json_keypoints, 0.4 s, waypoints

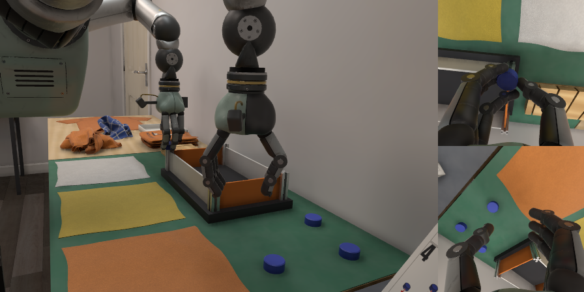R 334 -350 146, 1 0 -100, -82 58 -1, 59, tips 0 -39 145, 23 38 147, 0 38 147, -23 38 147. L 373 133 104, -1 -6 -100, -1 100 -6, 29, tips 0 18 142, 23 -13 147, 0 -29 147, -23 9 139. Base. Camera 66 -795 330, 44 87 -23, 90 -44 4
{"right": {"points": [332.4, -350.1, 265.5, 366.4, -373.0, 146.0, 301.9, -327.6, 145.0], "thumb": [0.0, -38.8, 145.2], "index": [23.0, 37.7, 146.8], "middle": [0.0, 37.7, 146.6], "ring": [-23.0, 37.7, 146.8]}, "left": {"points": [374.0, 140.0, 224.1, 372.5, 157.2, 102.8, 372.8, 108.6, 105.7], "thumb": [0.0, 17.8, 142.3], "index": [23.0, -13.1, 146.9], "middle": [0.0, -28.6, 147.2], "ring": [-23.0, 9.4, 139.1]}, "base": [0.0, 0.0, 0.000]}

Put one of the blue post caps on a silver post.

{"right": {"points": [332.2, -349.9, 265.4, 366.3, -372.8, 145.9, 301.7, -327.3, 144.9], "index": [23.0, 38.0, 146.8], "middle": [0.0, 37.4, 147.3], "ring": [-23.0, 38.0, 146.8]}, "left": {"points": [374.0, 142.4, 225.6, 372.7, 152.6, 104.9, 372.9, 119.0, 106.7], "thumb": [0.0, -7.2, 129.3], "index": [23.0, 6.6, 137.9], "middle": [0.0, -4.9, 140.6], "ring": [-23.0, 9.6, 139.1]}, "base": [-0.1, 0.0, 0.000]}
